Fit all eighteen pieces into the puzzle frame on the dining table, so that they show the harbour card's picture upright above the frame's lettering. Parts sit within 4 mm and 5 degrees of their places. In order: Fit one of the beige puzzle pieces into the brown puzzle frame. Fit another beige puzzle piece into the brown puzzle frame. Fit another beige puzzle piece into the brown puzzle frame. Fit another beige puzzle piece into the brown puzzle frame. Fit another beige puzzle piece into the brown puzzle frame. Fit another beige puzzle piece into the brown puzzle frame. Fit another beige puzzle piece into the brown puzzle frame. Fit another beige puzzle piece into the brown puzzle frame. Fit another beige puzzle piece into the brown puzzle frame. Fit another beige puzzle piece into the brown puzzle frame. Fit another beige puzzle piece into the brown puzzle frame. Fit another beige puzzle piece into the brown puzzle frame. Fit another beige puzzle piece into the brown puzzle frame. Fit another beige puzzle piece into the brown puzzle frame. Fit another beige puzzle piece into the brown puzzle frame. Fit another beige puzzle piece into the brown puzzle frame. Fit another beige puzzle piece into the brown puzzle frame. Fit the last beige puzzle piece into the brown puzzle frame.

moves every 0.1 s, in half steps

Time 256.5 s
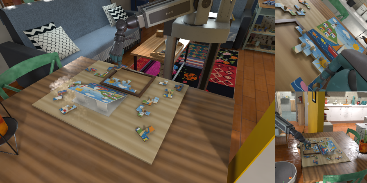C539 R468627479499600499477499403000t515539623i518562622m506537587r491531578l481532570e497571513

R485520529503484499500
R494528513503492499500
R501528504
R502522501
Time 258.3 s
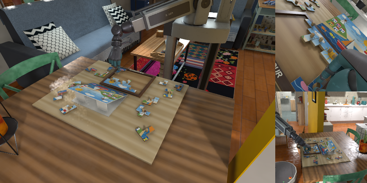C539 R466636483503600500487500401000t515540622i518562622m506537587r491531578l481532570e489579515

hold
R502502501
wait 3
Rt499500500i500498500
Rt500499500i500499500
Ri500501500
hold
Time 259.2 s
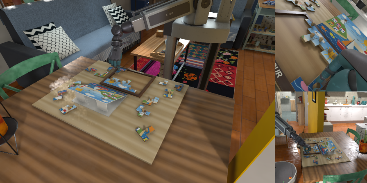C539 R466637483503600500487500401000t515538623i518563623m506536587r491531578l481532570e489579515

Rt500499500i500501500
Ri500502500
Rt500495500i500505501
Rt500491499i498506500
Rt500493499i498503500
Ri498500500
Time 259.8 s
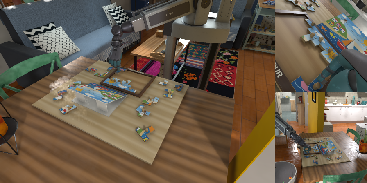C539 R466637483503600500487500401007t515530622i516569623m506536587r491531578l481532570e489579515

R502496501i499498500
R504488501i499498500
R502478501
R495470496500504500500i500499500
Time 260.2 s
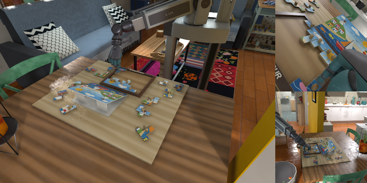C539 R466635483503600500487500401007t515529622i515567623m506536587r491531578l481532570e489577515

R481470488500514500500
R462480475500526500500
R440490463499538502500
R421496450501552503500
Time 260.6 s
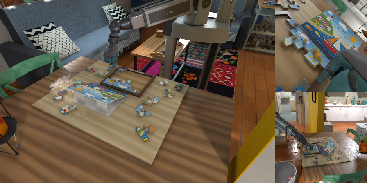C539 R458630478503600500471501404007t515529622i515566623m506536587r491531578l481532570e486573511

R406500444501562503500
R401500440501566504500
R400500438501566504500
R400498438501566504500
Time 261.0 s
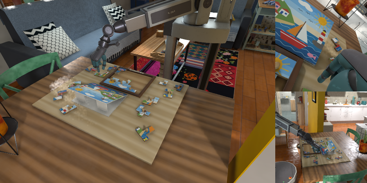C539 R438630466503600501432502427007t515529622i515566623m506536587r491531578l481532570e477573496

R400500438498564506500
R400498438498564506500
R406498439501562504500
R418498447501556504500
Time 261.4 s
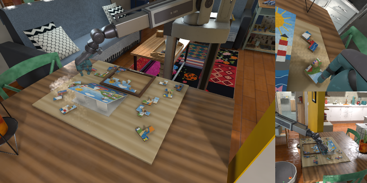C539 R417629453502600500407502464007t515529622i515566623m506536587r491531578l481532570e464574477

R435502459501544504500
R458504474501530504500
R478506485501516503500
R493508496
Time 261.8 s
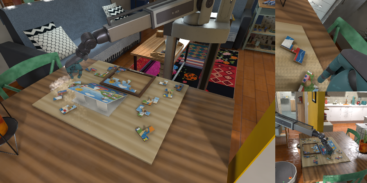C539 R406630447501600500401501487007t515529622i515566623m506536587r491531578l481532570e457575465

R500508500
R504504501499500502500
hold
R502500501
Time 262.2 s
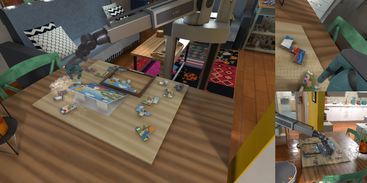C539 R406631447500600500401500488007t515529622i515566623m506536587r491531578l481532570e457576465

hold
hold
R497512495
R491524489
R491530489
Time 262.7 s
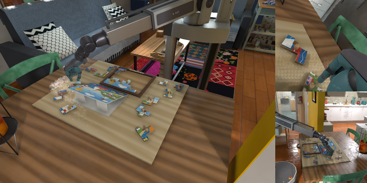C539 R405634446500600500401500488007t515529622i515566623m506536587r491531578l481532570e455578464

R495528494
R499522497
R502516501
R502508501
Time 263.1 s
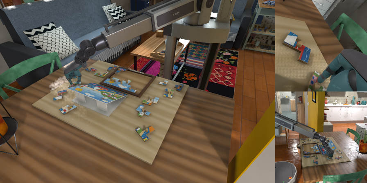C539 R404639445500600500401500488007t515529622i515566623m506536587r491531578l481532570e454582463

hold
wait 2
Rt500503501i501497500
hold
Rt500503501
